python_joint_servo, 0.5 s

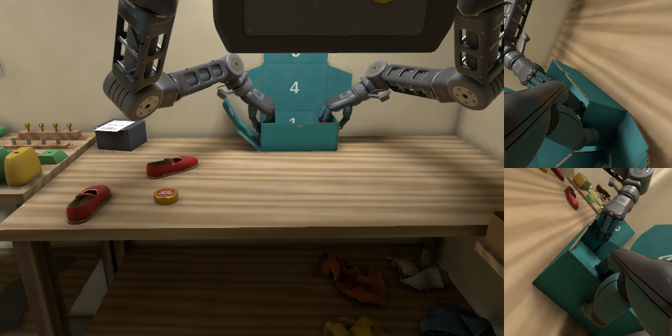R joints 30 30 -35 75 83 -66 -86, 561 -157 50, 20 16 -97, -5 99 15, 10, tips 15 37 122, 22 62 124, 4 62 124, -12 62 121. L joints 27 26 -40 91 60 -66 -78, 534 78 62, 39 0 -92, 21 97 8, 0, tips 20 -43 124, 22 -55 126, 3 -52 124, -12 -48 121. Torso joints 427. Base. Camera -640 119 397, 93 -1 -37, -1 -100 0
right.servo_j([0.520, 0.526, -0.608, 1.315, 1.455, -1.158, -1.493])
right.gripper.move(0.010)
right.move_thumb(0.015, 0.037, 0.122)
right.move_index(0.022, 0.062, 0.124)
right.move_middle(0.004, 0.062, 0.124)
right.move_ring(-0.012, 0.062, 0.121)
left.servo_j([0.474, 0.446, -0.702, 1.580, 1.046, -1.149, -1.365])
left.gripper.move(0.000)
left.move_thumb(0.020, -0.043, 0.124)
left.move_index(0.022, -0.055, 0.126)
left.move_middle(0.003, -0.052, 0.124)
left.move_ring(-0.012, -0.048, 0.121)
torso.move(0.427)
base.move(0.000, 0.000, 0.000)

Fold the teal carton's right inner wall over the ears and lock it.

right.servo_j([0.502, 0.507, -0.561, 1.257, 1.553, -1.179, -1.604])
right.gripper.move(0.000)
right.move_thumb(0.018, 0.059, 0.113)
right.move_index(0.021, 0.045, 0.118)
right.move_middle(0.005, 0.050, 0.119)
right.move_ring(-0.012, 0.055, 0.120)
left.servo_j([0.474, 0.445, -0.702, 1.579, 1.045, -1.147, -1.364])
left.move_thumb(0.017, -0.074, 0.107)
left.move_index(0.020, -0.034, 0.116)
left.move_middle(0.004, -0.045, 0.120)
left.move_ring(-0.012, -0.045, 0.120)
